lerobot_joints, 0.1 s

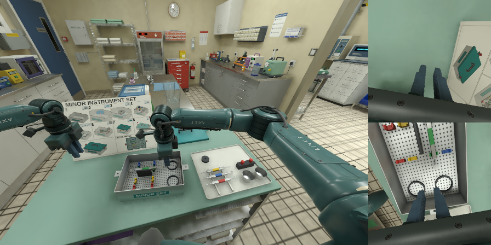R joints 84 19 -88 94 -96 91 -10, 448 -24 112, 1 0 -100, 100 -8 1, 18. L joints 103 44 -115 71 -76 78 107, 561 337 124, 1 0 -100, 99 -11 1, 16. Torso joints 430. Base. Camera 116 -19 517, 81 -18 -56, -22 -98 0
{"right_j1.pos": 84.5, "right_j2.pos": 18.6, "right_j3.pos": -87.7, "right_j4.pos": 93.8, "right_j5.pos": -95.8, "right_j6.pos": 90.5, "right_j7.pos": -10.5, "right_grip.pos": 16, "left_j1.pos": 102.6, "left_j2.pos": 44.4, "left_j3.pos": -114.9, "left_j4.pos": 70.5, "left_j5.pos": -76.2, "left_j6.pos": 77.8, "left_j7.pos": 106.6, "left_grip.pos": 14, "t1.pos": 430.4, "forward.pos": 0.0, "left.pos": 0.0, "turn_left.pos": 0.0}

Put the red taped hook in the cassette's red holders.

{"right_j1.pos": 83.8, "right_j2.pos": 28.1, "right_j3.pos": -87.9, "right_j4.pos": 103.3, "right_j5.pos": -95.9, "right_j6.pos": 90.7, "right_j7.pos": -11.5, "right_grip.pos": 16, "left_j1.pos": 102.6, "left_j2.pos": 44.4, "left_j3.pos": -114.9, "left_j4.pos": 70.6, "left_j5.pos": -76.3, "left_j6.pos": 77.8, "left_j7.pos": 106.7, "left_grip.pos": 14, "t1.pos": 430.4, "forward.pos": 0.0, "left.pos": 0.0, "turn_left.pos": 0.0}
